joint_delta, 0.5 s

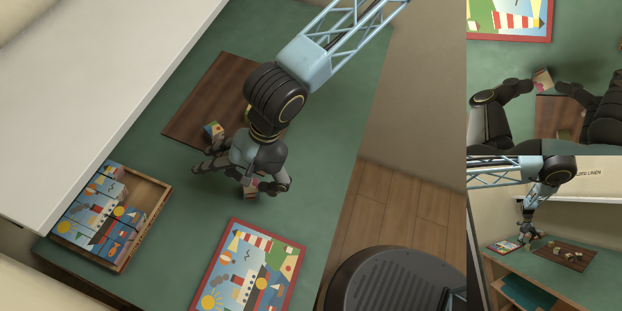R joints 40 81 68 114 -90 59 62, 643 138 58, 3 13 -99, 98 18 5, 37, tips 0 -31 158, 30 125 157, 0 29 160, -30 124 157. Torso joints 616. Camera 482 459 738, 29 -45 -84, -83 -56 1

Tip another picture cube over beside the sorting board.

R468486490500485536246499t500500500i500500501m500500500r500500500
